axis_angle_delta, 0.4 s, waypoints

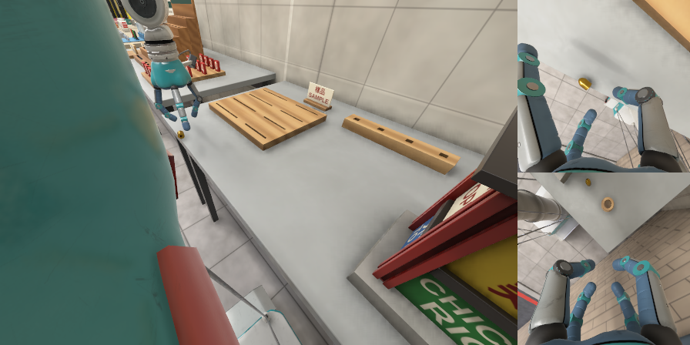R 271 -396 321, 0 0 -100, 8 -100 0, 37, tips 0 -25 123, 25 0 124, 0 25 123, -25 0 123. L 208 536 79, 0 -2 -100, 98 -19 0, 36, tips 0 26 123, 96 0 108, 0 -24 123, -96 0 108. Base. Head 55 45. Camera 123 67 294, 41 58 -71, 82 -57 0

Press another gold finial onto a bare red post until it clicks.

right position: 0.1 0.0 0.0; gripper: 3.7; thumb: 0.0 -0.1 0.0; index: 0.1 0.0 0.0; middle: 0.0 0.0 0.0; ring: 0.0 0.0 0.0
left position: -1.7 3.0 -2.1; rotation: 0.22 -0.20 0.95 1.4; gripper: 3.6; thumb: 0.0 -0.1 0.0; index: 0.0 0.0 -0.1; middle: 0.0 -0.1 0.0; ring: -0.1 0.0 0.0
base: 0.0 0.0 0.0
